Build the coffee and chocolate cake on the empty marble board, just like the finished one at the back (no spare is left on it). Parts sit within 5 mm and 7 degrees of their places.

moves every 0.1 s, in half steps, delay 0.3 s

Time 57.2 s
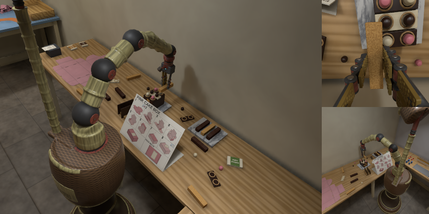C540 R532752607500600501431500572028e475633532

R577526419
R577526419
R577524419
R575524420500502500500
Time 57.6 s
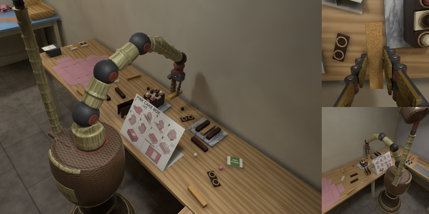C540 R548756590500600501431499573028e484634525

R575526420
R575526420
R575524420499500497500
R574524421
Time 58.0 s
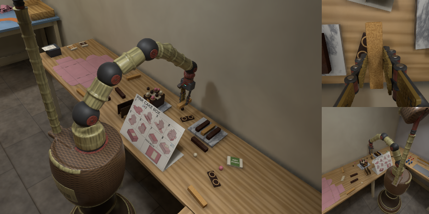C540 R564762574499600500432499573028e493638518

R573524423
R568522427
R552518441
R536510459499502497500
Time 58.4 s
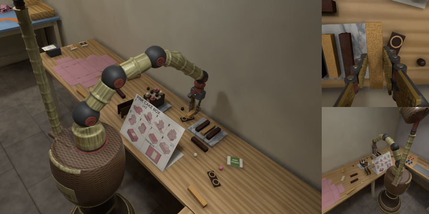C540 R580768558499600501432499573028e503644511

R517502480
hold
hold
R496494500500500500500
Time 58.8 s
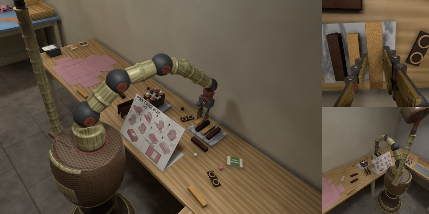C540 R591773546500600501432499573028e510649505

hold
R498496499
hold
hold
